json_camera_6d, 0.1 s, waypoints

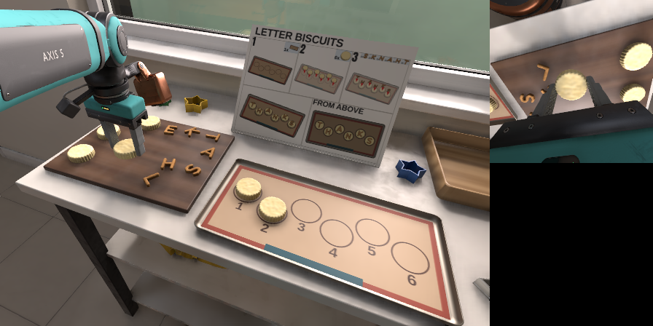R -263 -38 590, -5 76 65, -94 -25 21, 56. Camera 448, 4 -76 -65
{"arm": {"position": [-0.263, -0.038, 0.590], "rotation": [-0.326, 0.605, -0.727, -0.944, -0.251, 0.214], "gripper": 0.056}}

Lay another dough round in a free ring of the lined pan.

{"arm": {"position": [-0.262, -0.040, 0.590], "rotation": [-0.311, 0.606, -0.732, -0.949, -0.237, 0.208], "gripper": 0.053}}
